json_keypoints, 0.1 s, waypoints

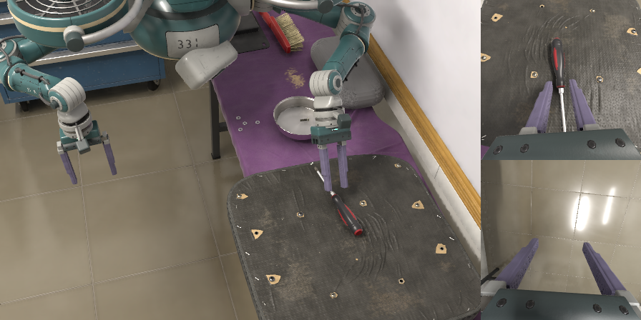R 300 -280 106, 10 5 -99, 2 -100 -5, 80. L 474 249 115, 62 -3 -78, 9 -99 11, 30. Camera 1253 -187 1170, -64 17 -75, 25 97 1
{"right": {"points": [287.5, -286.8, 225.3, 299.0, -230.4, 108.8, 300.8, -330.3, 103.5]}, "left": {"points": [399.5, 252.2, 209.1, 476.8, 224.5, 118.2, 472.1, 273.6, 112.8]}}

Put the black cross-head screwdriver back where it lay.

{"right": {"points": [287.4, -286.8, 225.3, 299.0, -230.5, 108.7, 300.7, -330.3, 103.5]}, "left": {"points": [371.3, 239.8, 202.5, 454.7, 219.8, 114.9, 449.6, 269.1, 112.8]}}
